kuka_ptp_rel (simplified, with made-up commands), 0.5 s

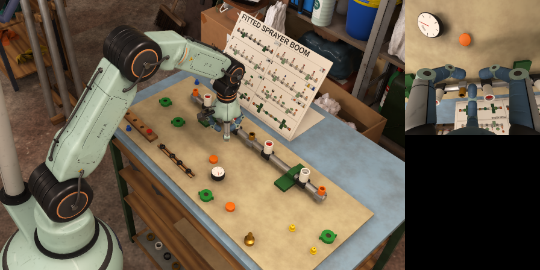R joints 0 27 94 -1 51 -52, 516 -5 96, 1 -1 -100, 62 79 0, 27, tips 0 -22 133, 19 11 133, -19 11 132. Torso joints 280. Base. Camera -193 -727 1104, 46 54 -71, 76 -65 0

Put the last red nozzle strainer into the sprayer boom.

PTP_REL {A1 -12.08, A2 -5.35, A3 13.42, A4 -2.23, A5 -7.78, A6 10.88}
GRIP(26.9)
